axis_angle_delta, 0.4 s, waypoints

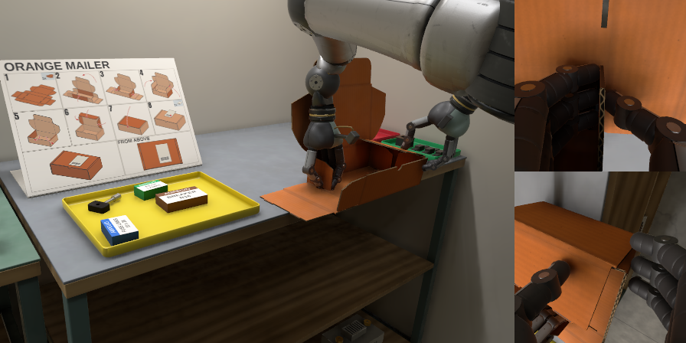R 552 -189 79, 45 19 -87, -78 -40 -49, 55, tips 0 -37 145, 23 35 147, 0 36 147, -23 34 146. L 605 58 18, -11 -3 -99, -20 98 -1, 0, tips 0 9 141, 23 -9 145, 0 -7 144, -23 -6 141. Base. Camera -157 633 367, 83 -44 -33, -45 -89 5

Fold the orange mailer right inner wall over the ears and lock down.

right position: 1.2 0.0 -0.7; rotation: -0.29 0.23 0.93 33.5; gripper: 5.3; thumb: 0.0 0.1 0.0; index: 0.0 -0.1 0.0; middle: 0.0 -0.1 0.0; ring: 0.0 -0.1 0.0
left position: -0.5 0.2 -2.0; rotation: 0.25 0.96 -0.14 1.8; thumb: 0.0 -0.5 -0.1; index: 0.0 0.3 -0.1; middle: 0.0 0.0 0.1; ring: 0.0 -0.1 0.3
base: 0.0 0.0 0.0
